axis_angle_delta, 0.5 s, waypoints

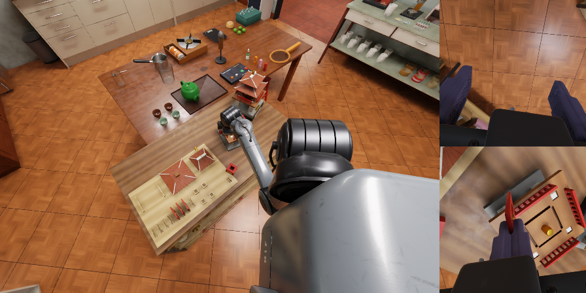R 240 -595 1011, 13 -30 -95, 24 -92 32, 4. L 320 480 1028, 0 0 -100, 0 -100 0, 94. Base. Head -80 60. Camera 172 -65 1772, 9 -49 -87, -98 -18 0

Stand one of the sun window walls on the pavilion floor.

right position: -3.5 -10.6 0.4; rotation: -0.45 0.20 0.87 18.1; gripper: 0.0
left position: 0.0 0.0 0.0
base: 0.0 0.0 0.0
head: 0.1 0.0
